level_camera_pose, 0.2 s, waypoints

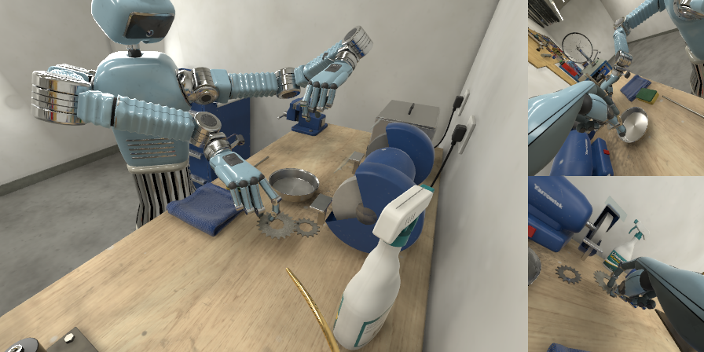R -4 381 460, 15 97 -18, 61 -23 -76, 0, tips 20 92 121, 32 116 129, 7 67 82, -9 63 72, -21 60 62. L 153 237 741, 0 100 0, 69 0 72, 12, tips 17 -63 127, 16 -114 128, 7 -70 82, -10 -63 72, -21 -61 62. Camera 447, 1 52 85, 100 -3 0
R499595365515597482561477424000t500500500i500500500m500500500r500500500l500500500 L538559435500600500569500572012t500500500i500500500m500500500r500500500l500500500

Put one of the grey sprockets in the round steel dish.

R503592377515598485567479429000t499501500i498492499m500501499l501500500 L538559435500600500569500572010t499498500m500501500l501500499
